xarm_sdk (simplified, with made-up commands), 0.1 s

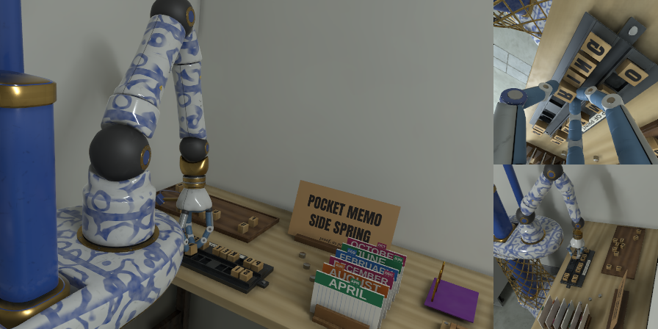R 335 7 47, -11 -16 -98, 99 0 -11, 21, tips 0 -36 147, 9 4 147, -9 4 146. Base. Camera -536 -602 611, 84 46 -30, 51 -86 10
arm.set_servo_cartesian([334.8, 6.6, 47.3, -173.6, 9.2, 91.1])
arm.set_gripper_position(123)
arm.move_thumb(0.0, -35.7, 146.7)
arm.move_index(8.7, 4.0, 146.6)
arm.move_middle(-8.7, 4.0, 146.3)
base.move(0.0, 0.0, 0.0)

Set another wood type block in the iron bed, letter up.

arm.set_servo_cartesian([334.9, 6.7, 44.1, -173.7, 9.2, 91.1])
arm.set_gripper_position(34)
arm.move_thumb(0.0, -27.8, 144.5)
arm.move_index(8.3, -0.5, 145.4)
arm.move_middle(-7.8, -0.3, 145.3)
base.move(-0.1, 0.1, 0.0)
